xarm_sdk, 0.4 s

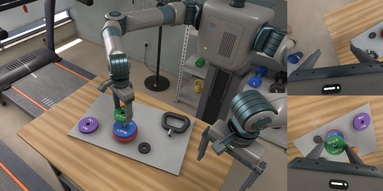R 688 -98 1014, 0 0 -100, -16 -99 0, 86. L 687 356 1117, 0 0 -100, 0 -100 0, 128. Base. Camera 1069 415 1698, -52 -52 -67, -72 70 1
right.set_servo_cartesian([687.7, -97.6, 1014.5, 179.9, 0.0, -9.1])
right.set_gripper_position(571)
left.set_servo_cartesian([687.2, 356.2, 1117.2, -180.0, 0.1, 0.1])
left.set_gripper_position(850)
base.move(0.0, 0.0, 0.0)

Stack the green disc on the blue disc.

right.set_servo_cartesian([687.6, -96.5, 986.8, 179.9, 0.0, -9.1])
right.set_gripper_position(504)
left.set_servo_cartesian([686.9, 356.1, 1117.4, -180.0, 0.1, 0.1])
base.move(0.0, 0.1, 0.0)
